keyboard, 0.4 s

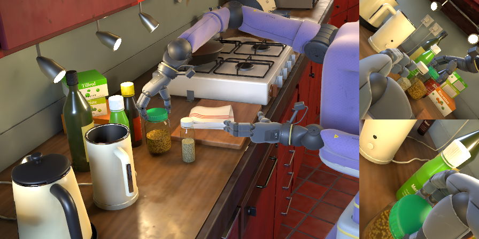R -98 531 1201, 0 100 -2, -90 -1 -44, 59, tips 18 3 106, 26 78 106, 7 78 106. L 158 538 1136, -55 -1 84, 84 0 55, 83, tips 16 22 98, 26 -103 100, 7 -103 100. Camera 666, -2 42 91, 100 5 0

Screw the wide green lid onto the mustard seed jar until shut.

R> f5 x15
